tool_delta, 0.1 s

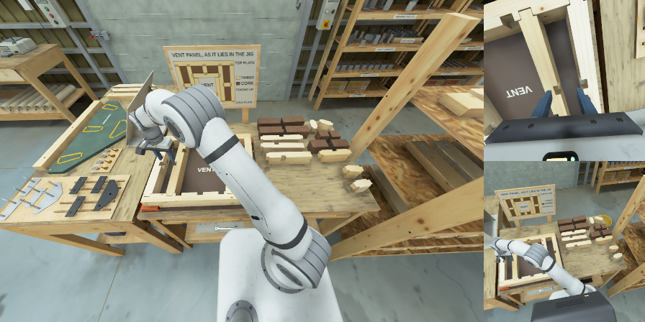R -351 584 473, 0 100 1, -99 -1 13, 48. Base. Head -2 52. Camera 718, 0 79 62, 100 0 0

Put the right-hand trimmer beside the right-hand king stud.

R479447501500501515500 B500500500 E500499
